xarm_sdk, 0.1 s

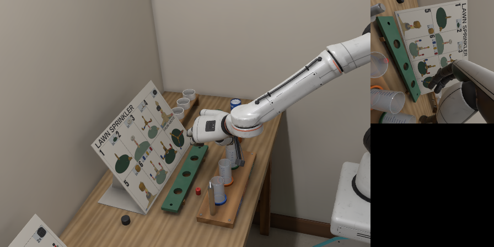R 598 86 156, 12 -66 -74, 99 16 1, 70, tips 21 21 177, 34 112 178, 9 112 178, -14 57 93, -30 56 84. Base. Camera 147 1163 1046, 38 -73 -57, -91 -40 -9
arm.set_servo_cartesian([598.3, 86.0, 156.0, 179.4, 42.3, 99.0])
arm.set_gripper_position(434)
arm.move_thumb(20.8, 21.0, 176.6)
arm.move_index(33.7, 111.8, 177.7)
arm.move_middle(8.6, 112.0, 178.2)
arm.move_ring(-14.4, 57.5, 93.2)
arm.move_little(-30.1, 55.6, 84.4)
base.move(0.0, 0.0, 0.0)

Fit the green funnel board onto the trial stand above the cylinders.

arm.set_servo_cartesian([623.9, 101.4, 150.9, 178.5, 32.9, 97.6])
arm.move_thumb(20.9, 21.7, 176.6)
arm.move_index(33.7, 112.0, 177.7)
arm.move_middle(8.6, 111.9, 177.6)
arm.move_ring(-14.4, 57.4, 93.4)
arm.move_little(-29.6, 55.7, 84.3)
base.move(0.1, 0.1, 0.0)
